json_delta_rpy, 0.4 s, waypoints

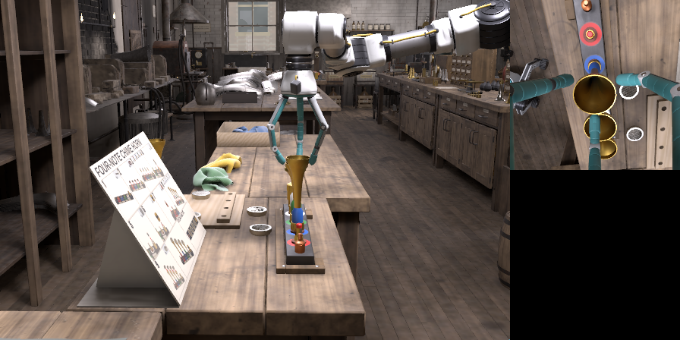R 516 -555 214, 0 0 -100, -18 -98 0, 63, tips 0 -38 199, 33 19 199, -33 19 199. Base. Camera 1691 -31 471, -86 -47 -22, -48 88 -1

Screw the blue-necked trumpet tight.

{"arm": {"position": {"x": -0.2, "y": 0.3, "z": 0.4}, "rotation": {"roll": 0.1, "pitch": 0.0, "yaw": 62.0}, "thumb": {"thumb_x": 0.0, "thumb_y": -0.2, "thumb_z": 0.0}, "index": {"index_x": -0.6, "index_y": 0.0, "index_z": 0.1}, "middle": {"middle_x": 0.5, "middle_y": -0.1, "middle_z": 0.2}}, "base": {"forward": 0.1, "left": 0.0, "turn_left": 0.0}}
